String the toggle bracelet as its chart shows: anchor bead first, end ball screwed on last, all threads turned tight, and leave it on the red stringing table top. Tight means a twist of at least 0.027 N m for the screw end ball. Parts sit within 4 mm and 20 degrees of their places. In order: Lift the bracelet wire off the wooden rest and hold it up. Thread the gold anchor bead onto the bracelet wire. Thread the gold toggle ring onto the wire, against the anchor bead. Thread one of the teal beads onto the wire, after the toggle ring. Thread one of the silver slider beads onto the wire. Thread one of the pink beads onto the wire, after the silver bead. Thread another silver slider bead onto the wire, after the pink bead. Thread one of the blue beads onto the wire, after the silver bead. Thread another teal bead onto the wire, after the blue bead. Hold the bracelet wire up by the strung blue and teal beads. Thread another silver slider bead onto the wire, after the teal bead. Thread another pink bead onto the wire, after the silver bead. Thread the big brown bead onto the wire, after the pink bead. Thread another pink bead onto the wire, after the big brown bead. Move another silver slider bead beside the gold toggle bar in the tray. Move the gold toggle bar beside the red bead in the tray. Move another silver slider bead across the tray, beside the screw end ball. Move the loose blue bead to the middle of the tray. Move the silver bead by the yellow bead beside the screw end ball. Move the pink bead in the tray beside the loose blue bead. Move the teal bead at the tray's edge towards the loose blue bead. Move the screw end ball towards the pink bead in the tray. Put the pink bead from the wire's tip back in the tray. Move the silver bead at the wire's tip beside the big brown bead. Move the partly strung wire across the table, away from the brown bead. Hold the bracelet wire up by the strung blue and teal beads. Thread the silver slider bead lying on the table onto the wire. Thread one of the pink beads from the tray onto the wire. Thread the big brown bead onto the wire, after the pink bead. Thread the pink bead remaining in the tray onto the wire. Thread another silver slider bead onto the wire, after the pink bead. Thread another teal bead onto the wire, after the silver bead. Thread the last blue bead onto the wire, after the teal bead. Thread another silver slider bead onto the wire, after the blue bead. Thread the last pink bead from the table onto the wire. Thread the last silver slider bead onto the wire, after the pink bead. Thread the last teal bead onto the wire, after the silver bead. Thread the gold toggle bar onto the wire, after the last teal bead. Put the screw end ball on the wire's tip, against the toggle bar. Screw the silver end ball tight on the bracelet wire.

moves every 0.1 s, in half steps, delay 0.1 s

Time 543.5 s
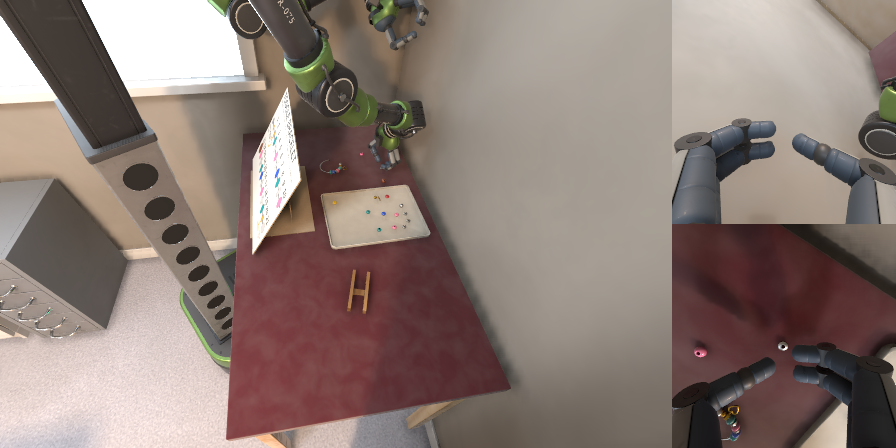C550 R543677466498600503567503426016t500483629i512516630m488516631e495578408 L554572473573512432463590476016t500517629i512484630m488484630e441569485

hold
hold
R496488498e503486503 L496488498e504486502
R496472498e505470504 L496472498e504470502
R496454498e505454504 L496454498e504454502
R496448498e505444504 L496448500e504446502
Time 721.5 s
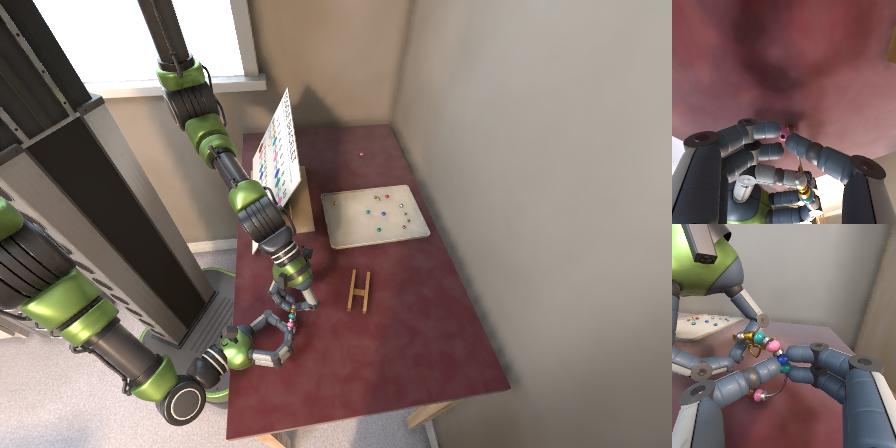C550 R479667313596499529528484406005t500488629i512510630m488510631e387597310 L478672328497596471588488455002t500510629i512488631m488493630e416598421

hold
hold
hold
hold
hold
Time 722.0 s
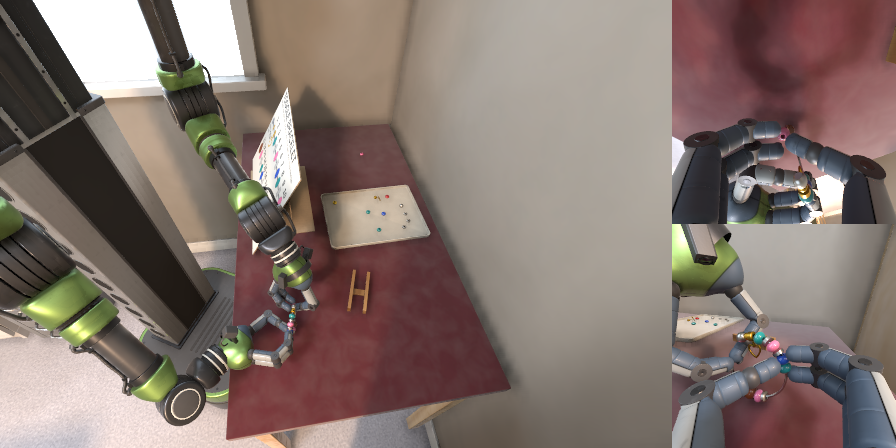C550 R479667313596499529528484406005t500488629i512510630m488510631e387597310 L478673328497596471588488455002t500510629i512488631m488493630e416598421

hold
L500494503
L498490504
L499488506
L499486506
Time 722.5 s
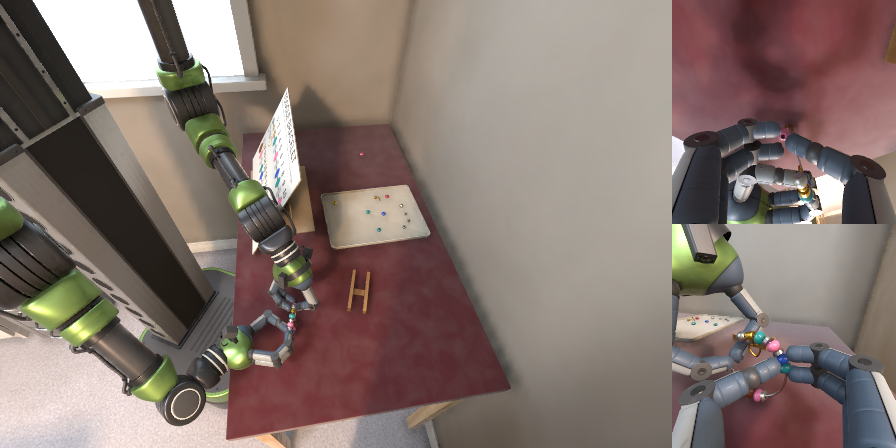C550 R479667313596499529528484406005t500488629i512510630m488510631e387597310 L478672328497596471588488455002t500510629i512488631m488493630e416598421

L499486506t500499500
L498488504
hold
hold
hold
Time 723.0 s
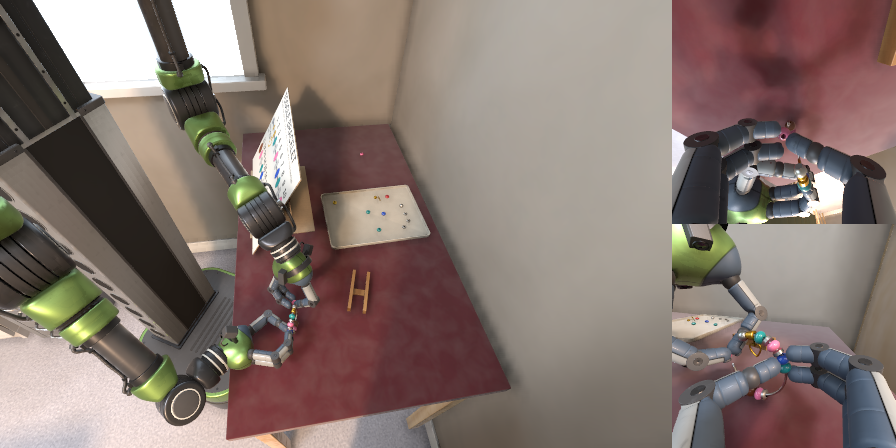C550 R479667313596499529528484406005t500488629i512510630m488510631e387597310 L478670329498596471588488455003t500510630i512488631m488493630e415598422

L498498501
hold
hold
hold
hold
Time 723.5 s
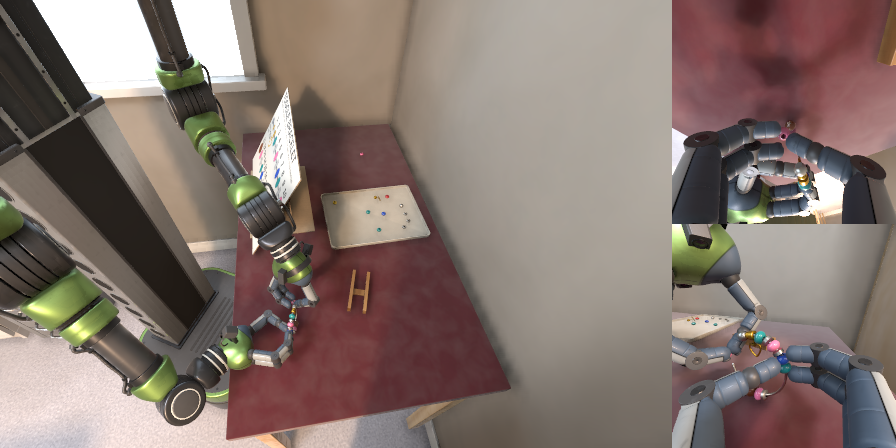C550 R479667313596499529528484406005t500488629i512510630m488510631e387597310 L478670329497596471588488455003t500510630i512488631m488493630e415598422

hold
hold
hold
hold
hold
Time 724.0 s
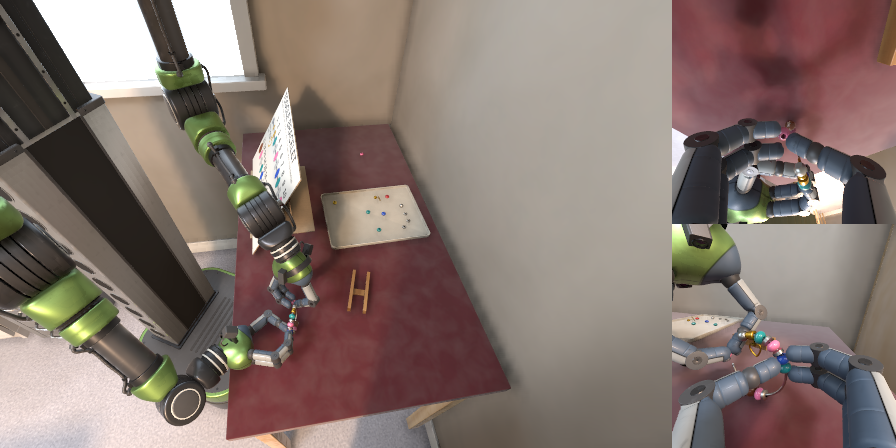C550 R479667313596499529528484406005t500488629i512510630m488510631e387597310 L478670329497596471588488455003t500510630i512488631m488493630e415598422

hold
hold
hold
hold
hold
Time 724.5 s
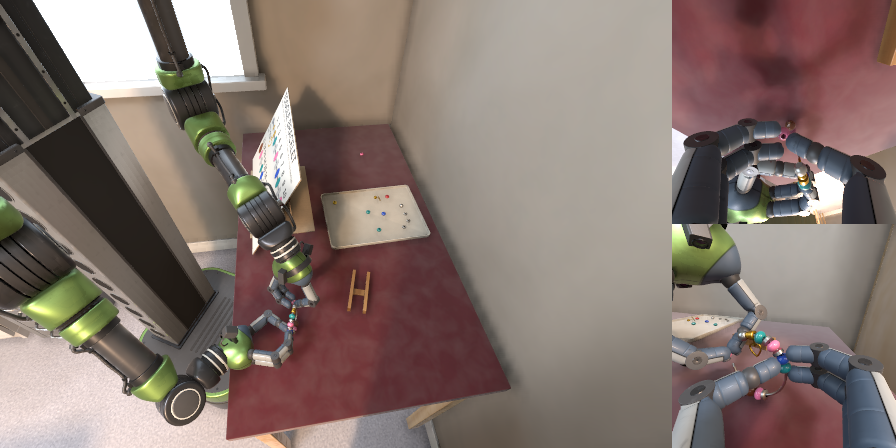C550 R479667313596499529528484406005t500488629i512510630m488510631e387597310 L478670329497596471588488455003t500510630i512488631m488493630e415598422

hold
hold
hold
hold
hold
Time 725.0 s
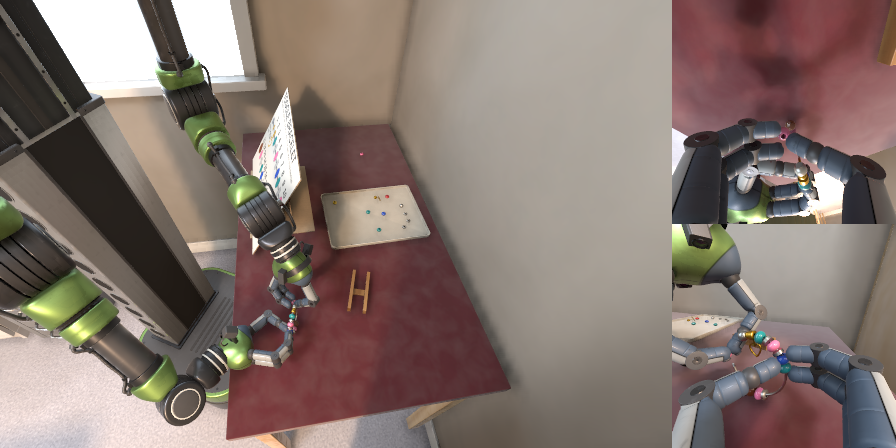C550 R479667313596499529528484406005t500488629i512510630m488510631e387597310 L478670329497596471588488455003t500510630i512488631m488493630e415598422

hold
hold
hold
hold
hold
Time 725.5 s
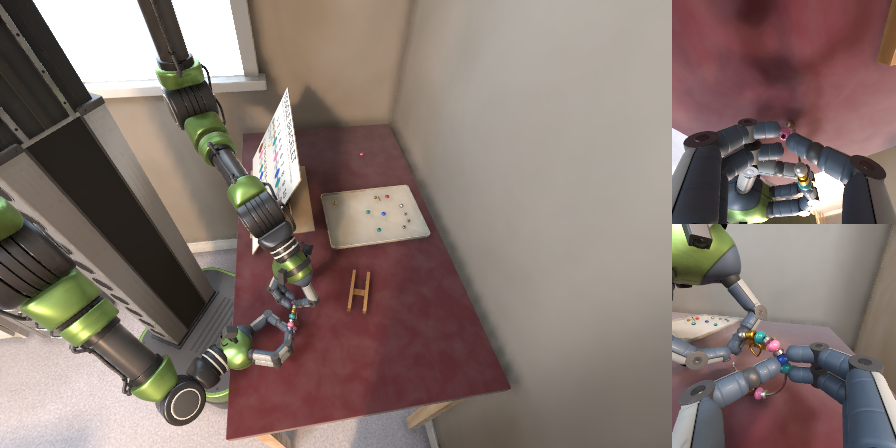C550 R479667313596499529528484406005t500488629i512510630m488510631e387597310 L478670329497596471588488455003t500510630i512488631m488493630e415598422

hold
hold
hold
hold
hold
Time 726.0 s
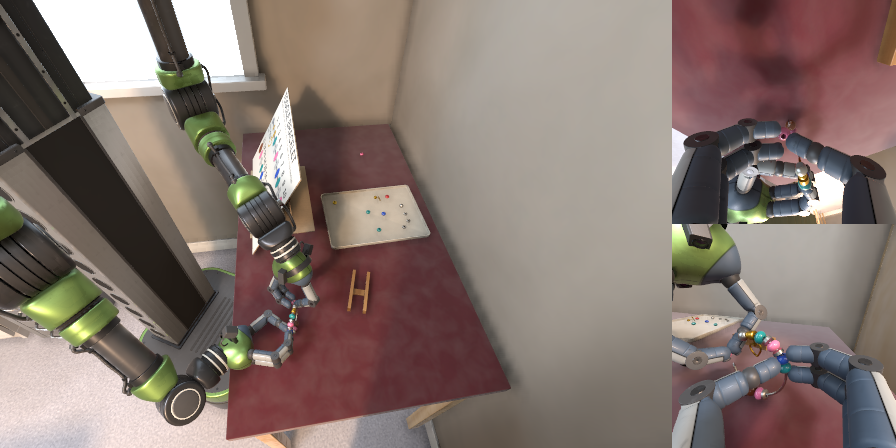C550 R479667313596499529528484406005t500488629i512510630m488510631e387597310 L478670329497596471588488455003t500510630i512488631m488493630e415598422

hold
Lt500497498
hold
hold
hold
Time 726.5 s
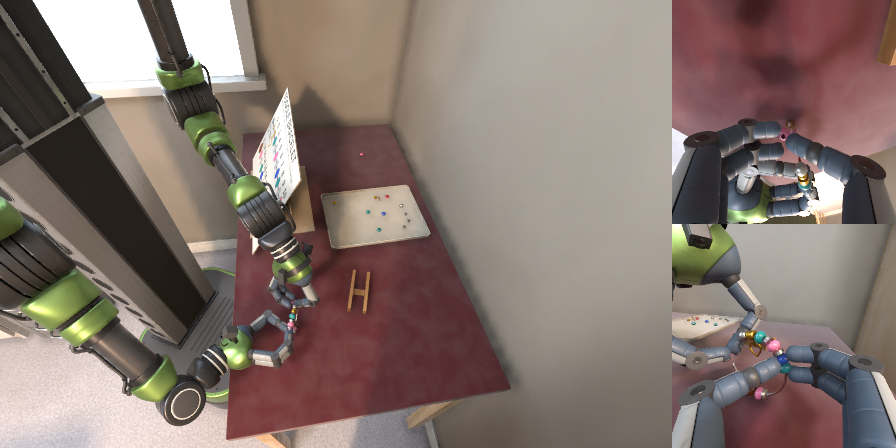C550 R479667313596499529528484406005t500488629i512510630m488510631e387597310 L478670329497596471588488455002t500510629i512488631m488493630e415598422

hold
hold
hold
hold
hold
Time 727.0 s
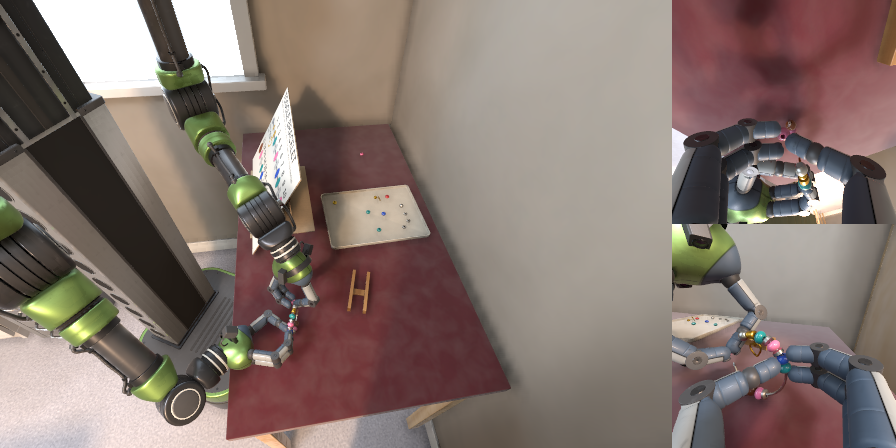C550 R479667313596499529528484406005t500488629i512510630m488510631e387597310 L478670329497596471588488455002t500510629i512488631m488493630e415598422

hold
hold
hold
hold
hold
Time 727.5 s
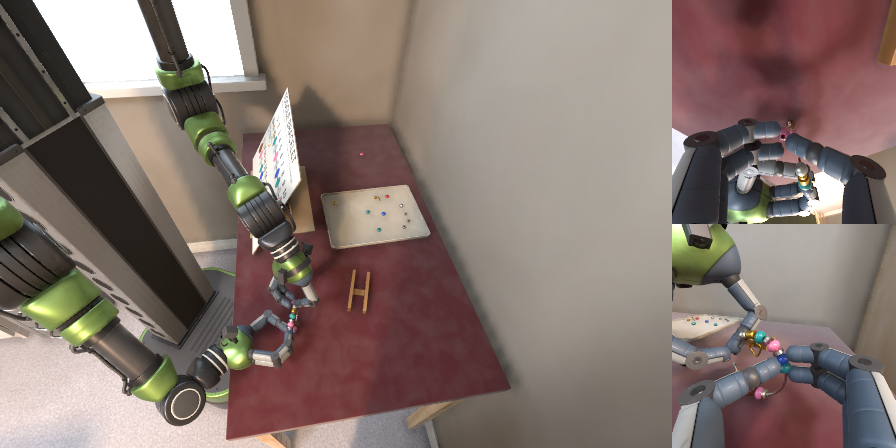C550 R479667313596499529528484406005t500488629i512510630m488510631e387597310 L478670329497596471588488455002t500510629i512488631m488493630e415598422

hold
hold
hold
hold
Lt500498500
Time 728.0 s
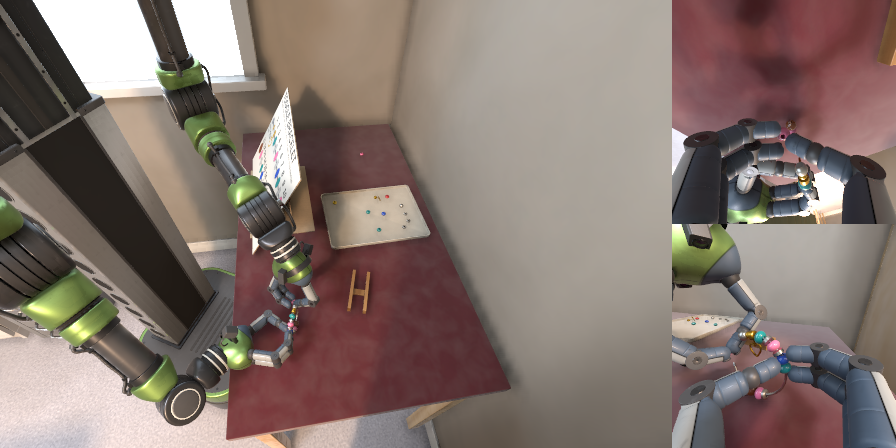C550 R479667313596499529528484406005t500488629i512510630m488510631e387597310 L478670329497596471588488455002t500510629i512488631m488493630e415598422

hold
hold
hold
hold
hold
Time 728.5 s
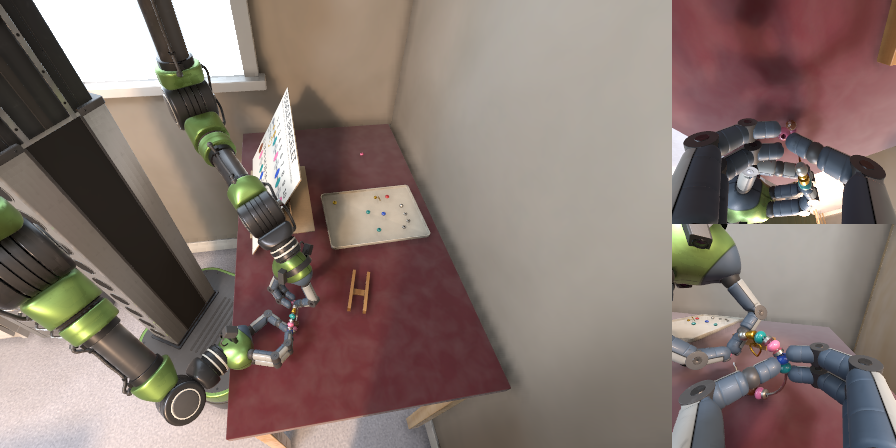C550 R479667313596499529528484406005t500488629i512510630m488510630e387597310 L478670329497596471588488455002t500510630i512488631m488493630e415598422

hold
hold
hold
hold
hold
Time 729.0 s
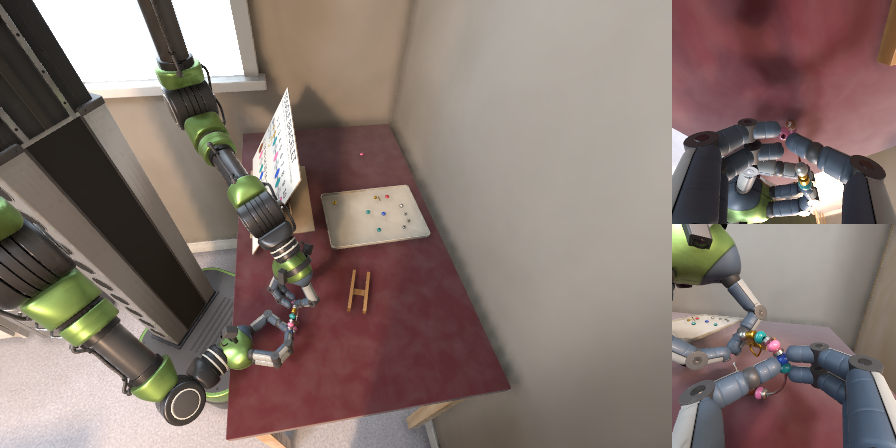C550 R479667313596499529528484406005t500488629i512510630m488510630e387597310 L478670329497596471588488455002t500510630i512488631m488493630e415598422

hold
hold
hold
hold
hold
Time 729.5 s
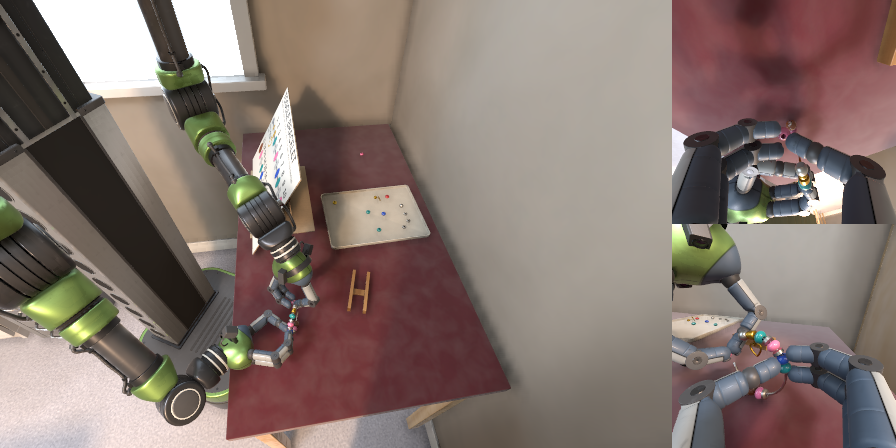C550 R479667313596499529528484406005t500488629i512510630m488510630e387597310 L478670329497596471588488455002t500510630i512488631m488493630e415598422

hold
hold
hold
hold
hold
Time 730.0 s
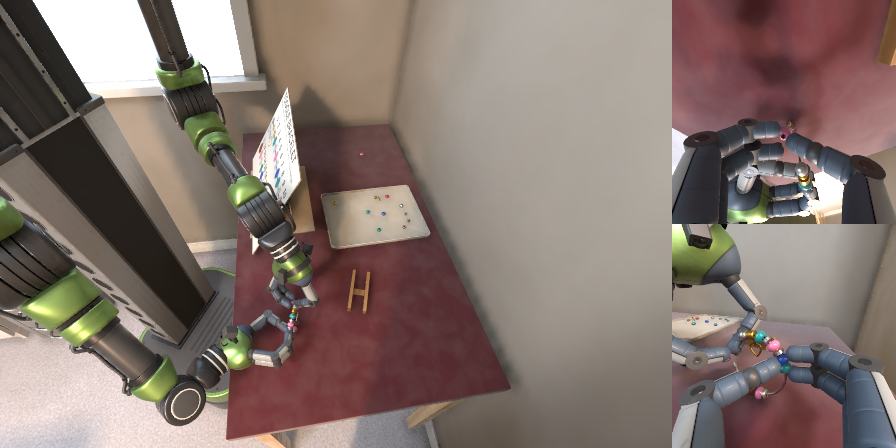C550 R479667313596499529528484406005t500488629i512510630m488510630e387597310 L478670329497596471588488455002t500510630i512488631m488493630e415598422

hold
hold
hold
hold
hold
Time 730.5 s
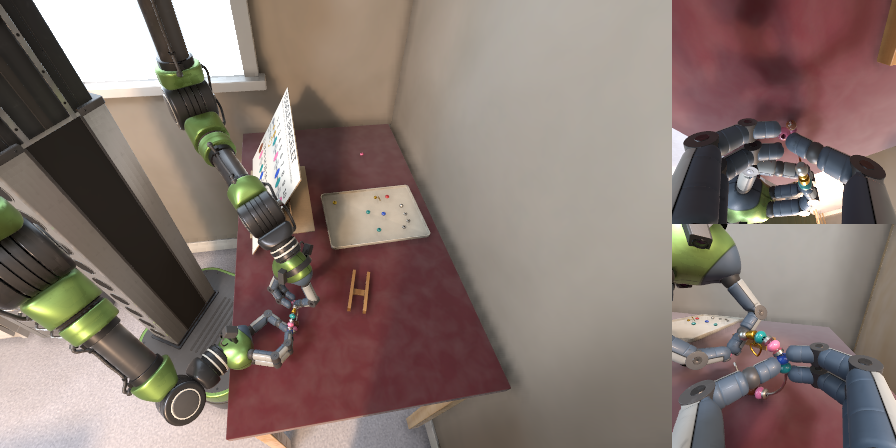C550 R479667313596499529528484406005t500488629i512510630m488510630e387597310 L478670329497596471588488455002t500510630i512488631m488493630e415598422

hold
hold
hold
hold
hold
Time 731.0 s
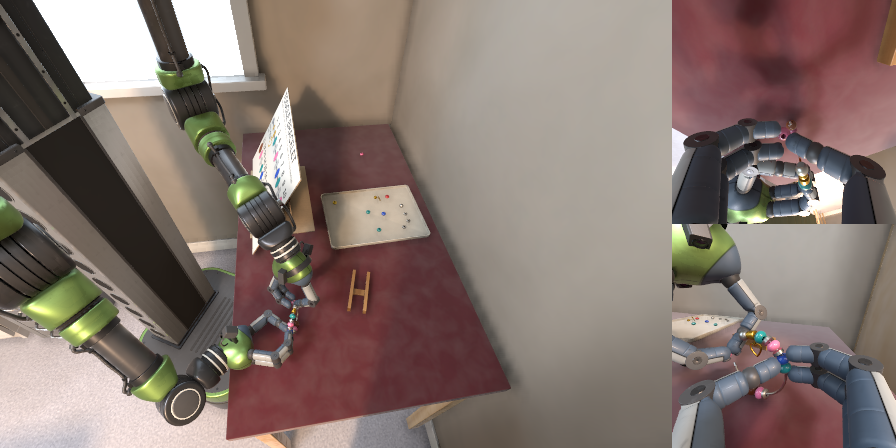C550 R479667313596499529528484406005t500488629i512510630m488510630e387597310 L478670329497596471588488455002t500510630i512488631m488493630e415598422

hold
hold
hold
hold
hold
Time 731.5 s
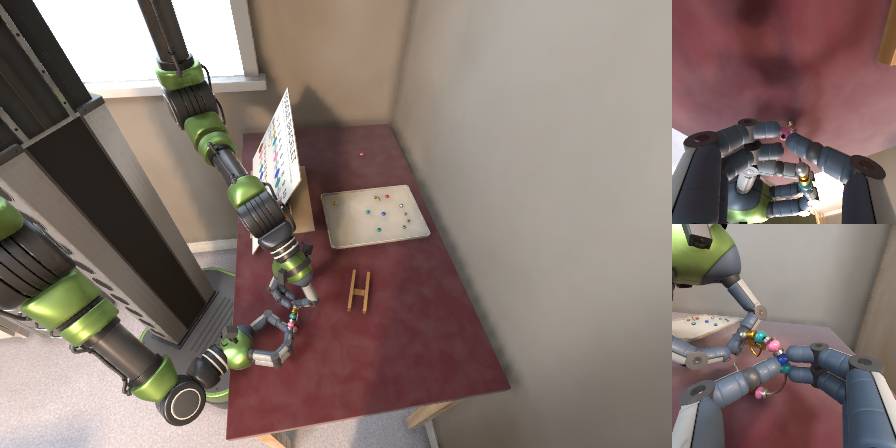C550 R479667313596499529528484406005t500488629i512510630m488510630e387597310 L478670329497596471588488455002t500510630i512488631m488493630e415598422

hold
hold
hold
hold
hold
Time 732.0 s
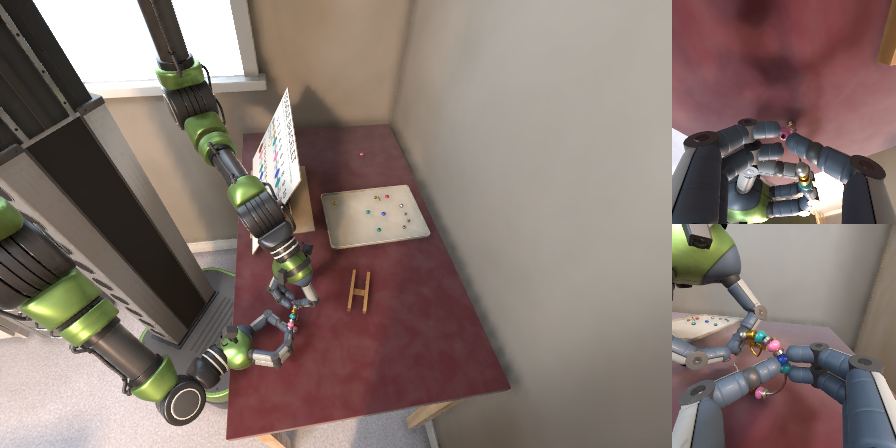C550 R479667313596499529528484406005t500488629i512510630m488510630e387597310 L478670329497596471588488455002t500510630i512488631m488493630e415598422

hold
hold
Rt500504498i500495497
hold
hold
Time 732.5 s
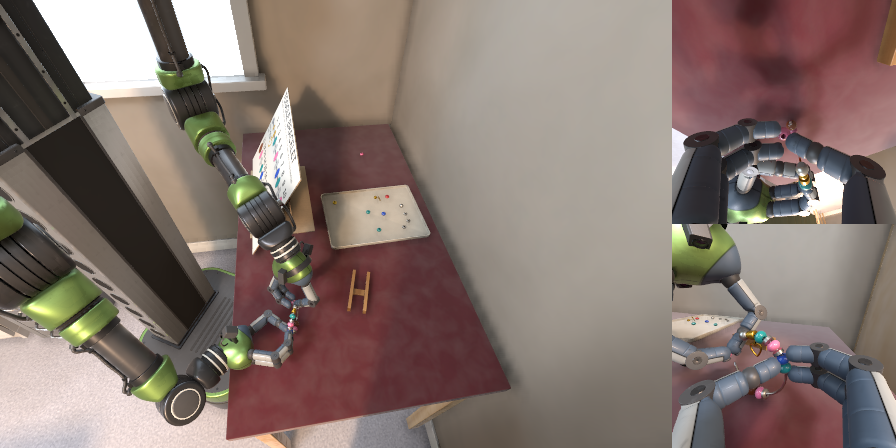C550 R479667313596499529528484406005t500488629i512511630m488510630e387597310 L478670329497596471588488455002t500510630i512488631m488493630e415598422

hold
hold
hold
hold
hold
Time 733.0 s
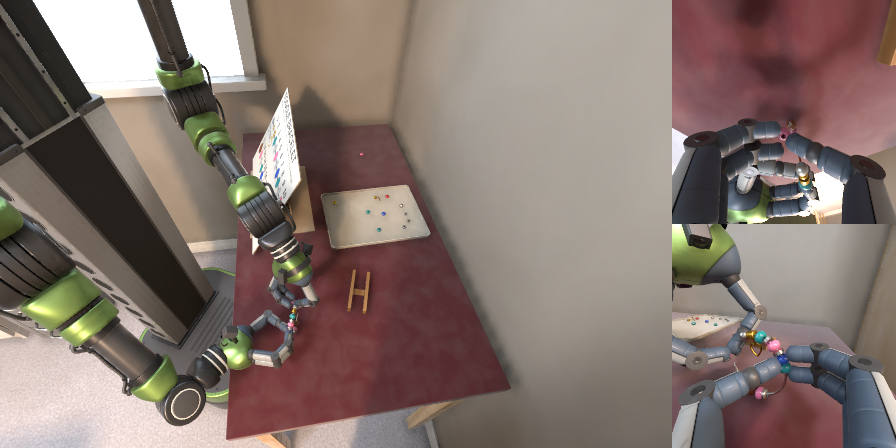C550 R479667313596499529528484406005t500488629i512511630m488510631e387597310 L478670329497596471588488455002t500510630i512488631m488493630e415598422

hold
hold
Lt500497498i500504498
hold
hold
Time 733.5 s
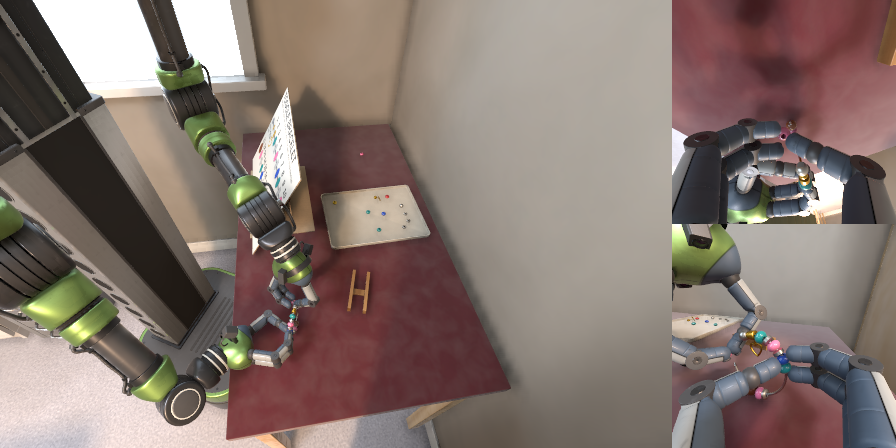C550 R479667313596499529528484406005t500488629i512511630m488510631e387597310 L478670329497596471588488455002t500510630i512488631m488493630e415598422

hold
hold
hold
hold
hold
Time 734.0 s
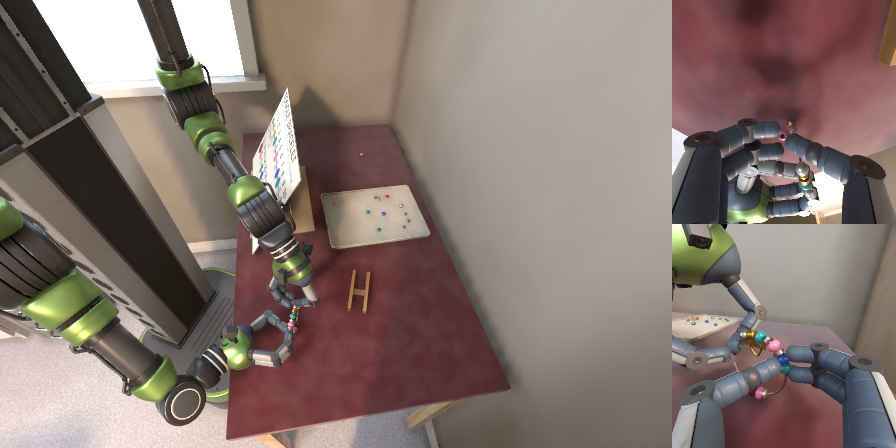C550 R479667313596499529528484406005t500488629i512511630m488510631e387597310 L478670329497596471588488455002t500510629i512488631m488493630e415598422

hold
hold
hold
hold
hold
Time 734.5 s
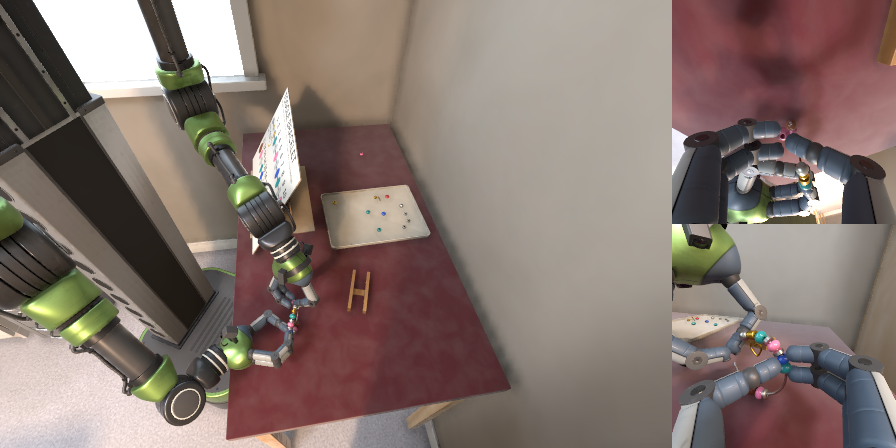C550 R479667313596499529528484406005t500488629i512511630m488510631e387597310 L478670329497596471588488455002t500510629i512488631m488493630e415598422

hold
Lt500498499i500505497
hold
hold
hold
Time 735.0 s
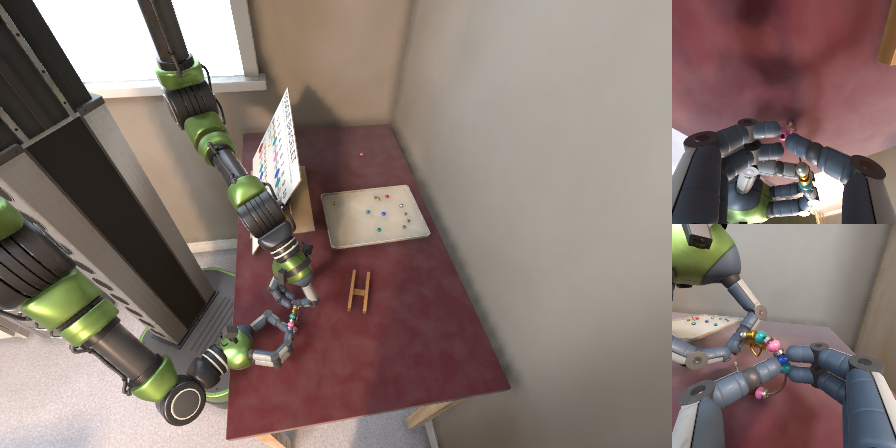C550 R479667313596499529528484406005t500488629i512511630m488510631e387597310 L478670329497596471588488455002t500510629i512488631m488493630e415598422

hold
hold
hold
hold
hold
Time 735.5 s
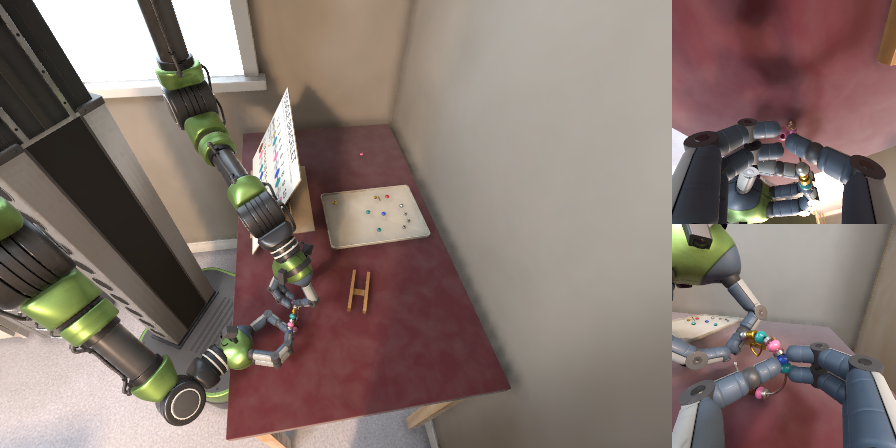C550 R479667313596499529528484406005t500488628i512511630m488510631e387597310 L478670329497596471588488455002t500510629i512488631m488493630e415598422

hold
hold
hold
hold
hold
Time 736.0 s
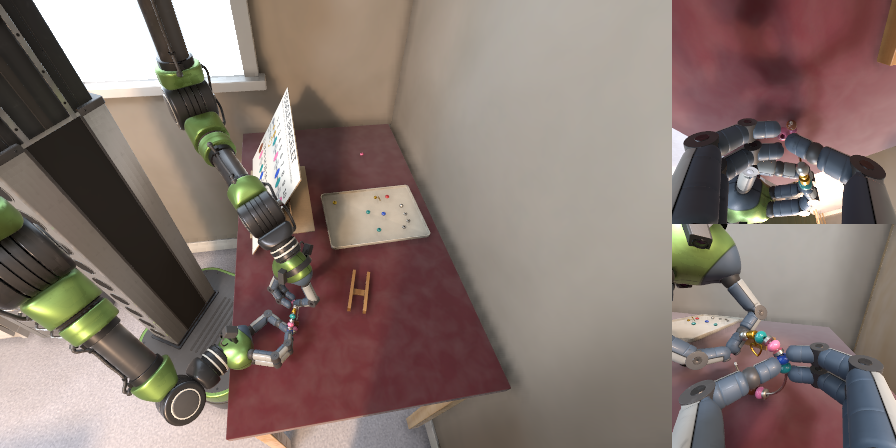C550 R479667313596499529528484406005t500488628i512511630m488510631e387597310 L478670329497596471588488455002t500510629i512488631m488493630e415598422

hold
hold
hold
hold
hold
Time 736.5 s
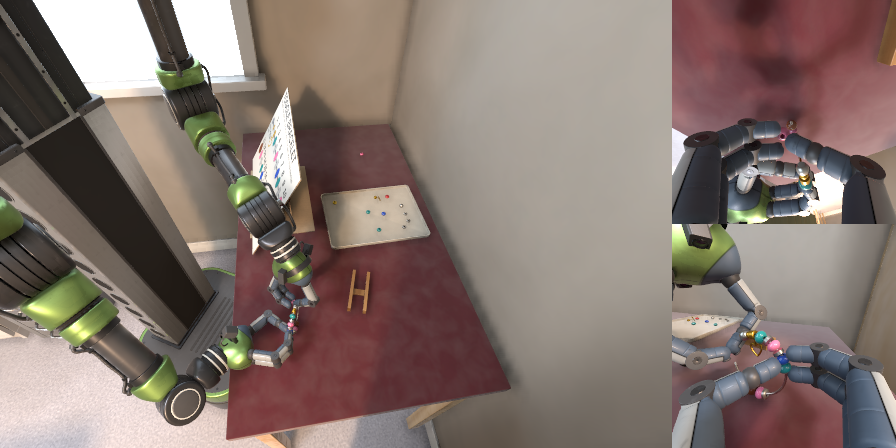C550 R479667313596499529528484406005t500488628i512511630m488510631e387597310 L478670329497596471588488455002t500510629i512488631m488493630e415598422

hold
hold
hold
hold
hold
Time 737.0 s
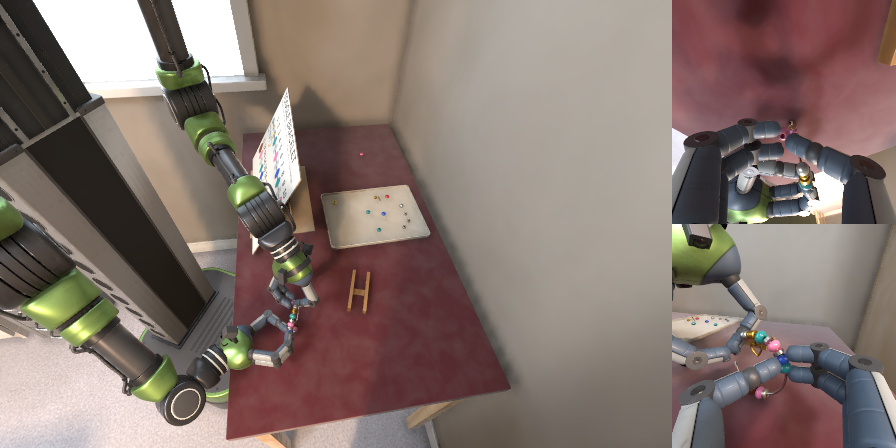C550 R479667313596499529528484406005t500488628i512511630m488510631e387597310 L478670329497596471588488455002t500510629i512488631m488493630e415598422

hold
hold
hold
hold
hold
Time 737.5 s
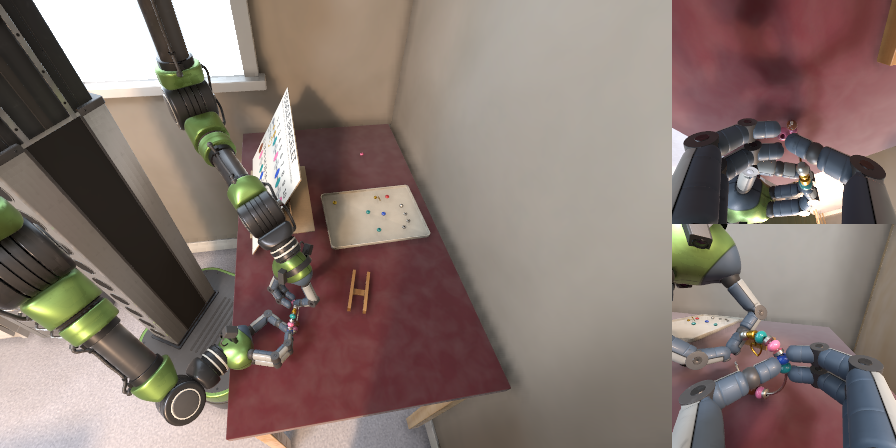C550 R479667313596499529528484406005t500488628i512511630m488510631e387597310 L478670329497596471588488455002t500510629i512488631m488493630e415598422

hold
hold
hold
hold
Lt500499500i500506496
